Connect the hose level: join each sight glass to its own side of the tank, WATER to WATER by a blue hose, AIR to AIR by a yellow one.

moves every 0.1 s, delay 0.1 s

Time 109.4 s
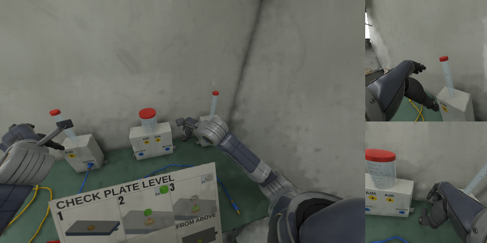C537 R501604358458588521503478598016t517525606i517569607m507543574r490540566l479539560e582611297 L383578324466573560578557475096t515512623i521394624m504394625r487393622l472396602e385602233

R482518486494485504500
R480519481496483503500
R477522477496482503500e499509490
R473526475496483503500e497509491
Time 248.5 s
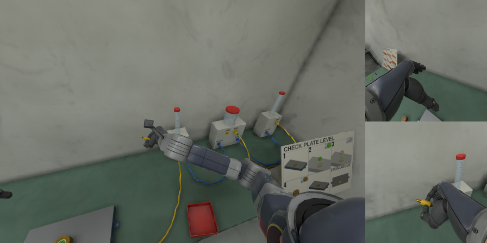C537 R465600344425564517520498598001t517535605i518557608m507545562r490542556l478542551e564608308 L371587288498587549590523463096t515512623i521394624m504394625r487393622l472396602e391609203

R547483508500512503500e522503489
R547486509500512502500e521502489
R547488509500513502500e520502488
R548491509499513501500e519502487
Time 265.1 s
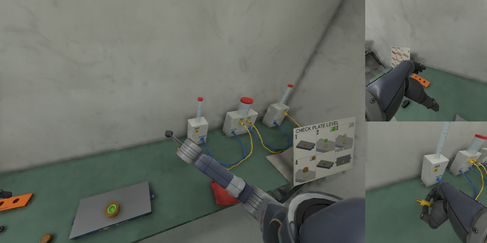C537 R500633357463590523555501583003t518534606i518557608m507545562r490543556l478542551e567623291 L371587288498587549590523463096t515512623i521394624m504394625r487393622l472396602e390609203

R524500521499518498500
R526502519498518498500
R527504517498518498500
R528505517498518498500
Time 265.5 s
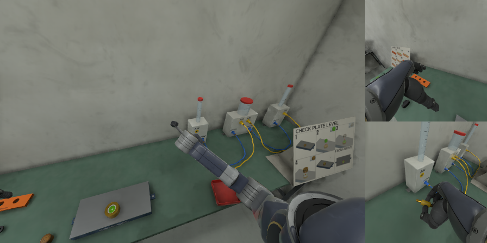C537 R511633367474592530577501564003t518534606i518557608m507545562r490543556l478542551e564620297 L371587288498587549590523463096t515512623i521394624m504394625r487393622l472396602e391609203

R528506517498518498500e498492510
R528506516498518499500e499491511
R524505513498515499500
R518503509499510499500
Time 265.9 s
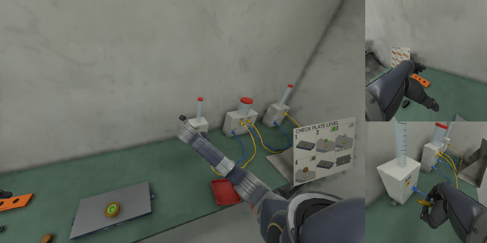C537 R524636375485593533592501540003t518534606i518557608m507545562r490543556l478542551e563616300 L371587288498587549590523463096t515512623i521394624m504394625r487393622l472396602e391609203

R510501505500506499500
R504500502
hold
hold
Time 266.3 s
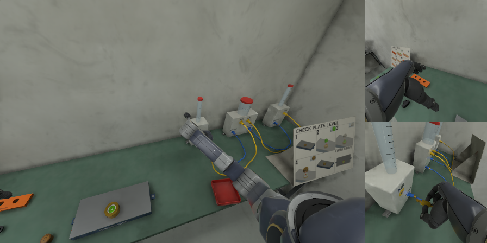C537 R529637378490594533595500530003t518534606i518557608m507545562r490543556l478542551e562615302 L371587288498587549590523463096t515512623i521394624m504394625r487393622l472396602e390609203

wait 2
R500500503500501500500
R499499507
R497499513499502500500
R496499518500503500500
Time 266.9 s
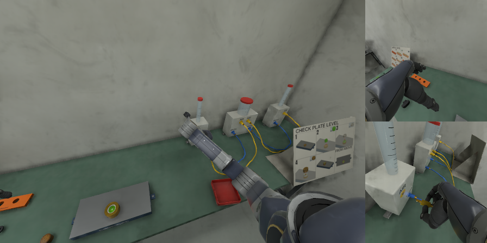C537 R528637379490594533596500529003t518534606i518557608m507545562r490543556l478542551e561614303 L371587288498587549590523463096t515512623i521394624m504394625r487393622l472396602e390609203

R496499518500503500500
R496499515500502500500
R497499511
R499499507
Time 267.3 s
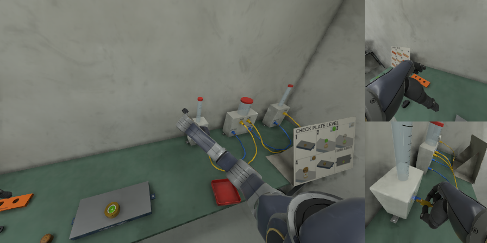C537 R526637387492594533597500525003t518534606i518557608m507545562r490543556l478542551e556609308 L371587288498587549590523463096t515512623i521394624m504394625r487393622l472396602e391609202

R500499505
R500499503
hold
Rt503510495i503488493
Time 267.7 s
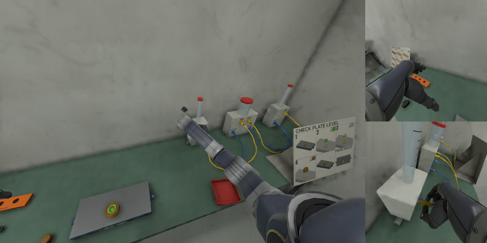C537 R526637390492594533597500525002t517534606i518557608m507545562r490543556l478542551e554608310 L371587288498587549590523463096t515512623i521394624m504394625r487393622l472396602e390609203

Rt503513493i503486491
Rt503515492i501484489
Rt502517491i498483488
Rt503514493i502485491
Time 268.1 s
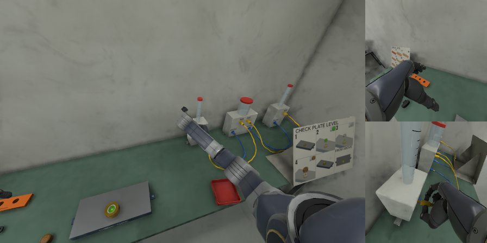C537 R525637390491594533597500525002t518534606i520557608m507545562r490543556l478542551e554608310 L371587288498587549590523463096t515512623i521394624m504394625r487393622l472396602e390609203

Rt503511494i503488493
R501500501t502509496i502490495
R500500504
R498499507t503512494i503488493
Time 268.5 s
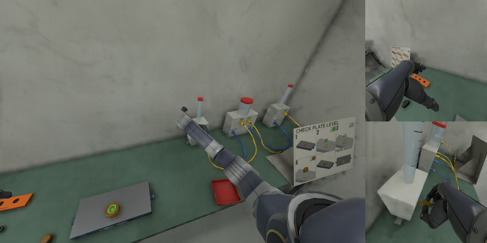C537 R525637390492594533597500525002t518534606i518557607m507545562r490543556l478542551e554608310 L371587288498587549590523463096t515512623i521394624m504394625r487393622l472396602e391609203

R495499509t503514493i503486491
R495499510t504516491i504484489
R494498511t504518490i504482488
R494498510t505520489i505480487
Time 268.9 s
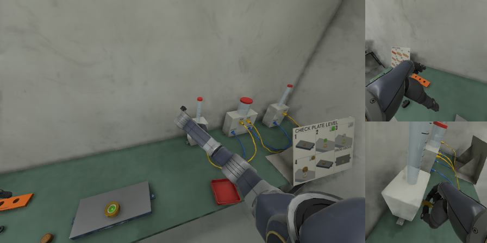C537 R524637393492594533597500525002t517534606i518557607m507545562r490543556l478542551e552606312 L371587288498587549590523463096t515512623i521394624m504394625r487393622l472396602e390609203

Ri505480486
R497498505t504520488
R500499503
R501499501
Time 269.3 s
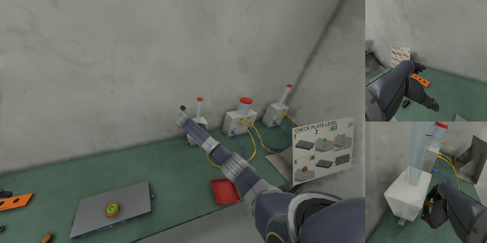C537 R523637394492594533597500524001t516535605i518557607m507545562r490543556l478542551e551605313 L370587289498587549590523463096t515512623i521394624m504394625r487393622l472396602e390609204

R501499501
hold
hold
R501499499e503497501
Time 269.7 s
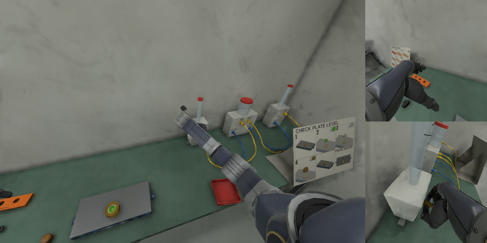C537 R524637393492594533597500525001t516535605i518557607m507545562r490543556l478542551e552606312 L371587288498587549590523463096t515512623i521394624m504394625r487393622l472396602e390609203

R502499497t503516491i504484490
R501499498t500506497i501494497
R500499500t499499500i500501500
Rt499498500i500501500
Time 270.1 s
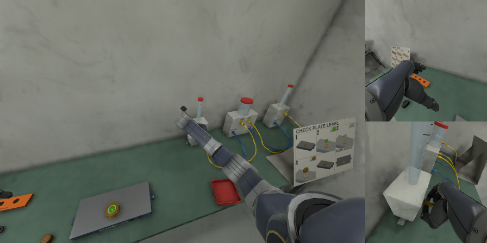C537 R524637393492594533597500525002t517534606i518557607m507545562r490543556l478542551e553606311 L371587288498587549590523463096t515512623i521394624m504394625r487393622l472396602e391609202

R501500500t500496500i500502500
Rt500496499i500503499
R501498499t500491501i499510499m500499505r500498504l500499504
R502491496500498501500t500494501m500498507r500499504l500499503
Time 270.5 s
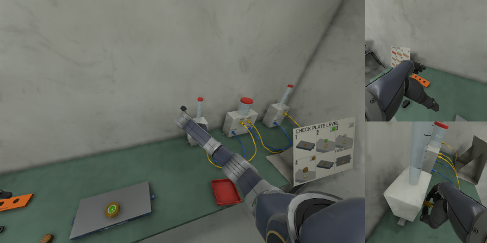C537 R524637393492594533597500525008t516530606i518561608m507545562r490543556l478542551e553606311 L371587288498587549590523463096t515512623i521394624m504394625r487393622l472396602e391609202

R504483491499495501500i499505500m500498507r500498507l501498505
R506473486497490502500m500500506l500500503
R507464484496486503500m500500505r500500503l500501503
R508464485496484503500r500500502l500500502
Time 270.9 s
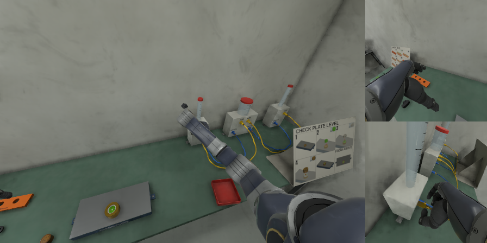C537 R525630389487594530594502533017t516524607i517569607m507543571r490540563l478540556e557606310 L371587288498587549590523463096t515512623i521394624m504394625r487393622l472396602e391609202

R507469487495483503500r500500502e520493501
R506473488495483503500
R506475490495483503500r500500501l501500501
R506478491494483502500
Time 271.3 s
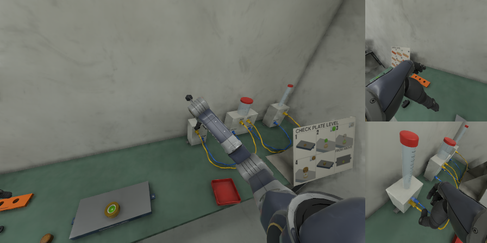C537 R528616383476595519582509556017t516524607i517569607m507543574r490540565l478540558e566604310 L371587288498587549590523463096t515512623i521394624m504394625r487393622l472396602e390609203

R505479491494483501500l501500501
R504480492494483501500l500499501
R504481493494483501500
R505482493494483501500
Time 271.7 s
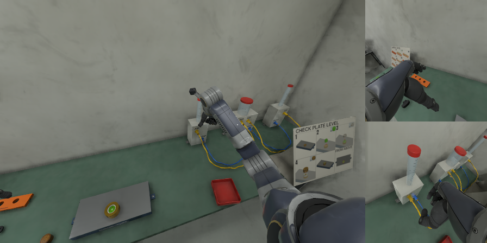C537 R529606379471596503565517574017t516524607i517569607m507543574r490540566l479539559e570599312 L371587288498587549590523463096t515512623i521394624m504394625r487393622l472396602e390609203

R504483493495483500500e508485505
R504483494495484499500
R504483494494484499500
R503484493494483499500
